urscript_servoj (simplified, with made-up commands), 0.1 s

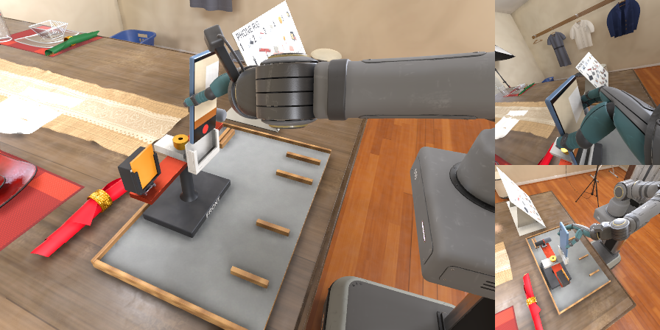R joints 93 -58 101 96 -7 44 157, 570 118 286, 87 -9 -48, -14 -99 -8, 64, tips 13 2 104, 17 79 105, 3 80 105. Torso joints 526. Base. Camera 367 526 515, 23 -73 -64, -95 -31 2
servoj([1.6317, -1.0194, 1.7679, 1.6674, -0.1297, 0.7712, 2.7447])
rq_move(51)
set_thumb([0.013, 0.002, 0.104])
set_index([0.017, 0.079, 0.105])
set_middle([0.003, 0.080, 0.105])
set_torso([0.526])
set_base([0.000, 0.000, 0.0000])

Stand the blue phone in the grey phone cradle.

servoj([1.6490, -1.0072, 1.7811, 1.6546, -0.1306, 0.7768, 2.7175])
rq_move(98)
set_thumb([0.016, 0.039, 0.097])
set_index([0.017, 0.054, 0.104])
set_middle([0.003, 0.067, 0.104])
set_base([0.000, 0.000, -0.0001])
